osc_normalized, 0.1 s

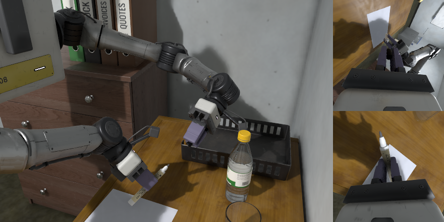R 522 24 95, 54 31 -78, 76 -57 30, 14. L 582 148 178, -12 -80 -59, 3 -59 80, 13. Base. Camera 887 -439 602, -49 74 -46, 84 55 -1

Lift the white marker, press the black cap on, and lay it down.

[0.023, 0.045, 0.031, 0.000, 0.000, 0.000, 1.00, -0.016, -0.042, -0.035, -0.010, 0.012, -0.014, 0.99, 0.000, 0.000, 0.000]
